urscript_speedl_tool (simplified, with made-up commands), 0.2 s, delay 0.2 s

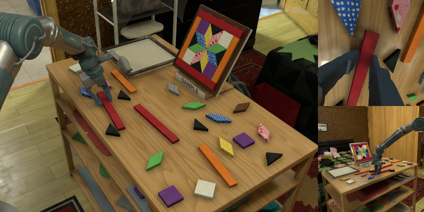R -193 820 1119, 27 95 13, 86 -30 42, 28. Base. Camera 840, 1 61 79, 100 -2 0

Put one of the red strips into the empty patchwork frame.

speedl(in_tool([0.003, 0.004, -0.021, 0.00, 0.00, 0.00]), a=5)
rq_move(190)
set_base([0.000, 0.000, 0.00])
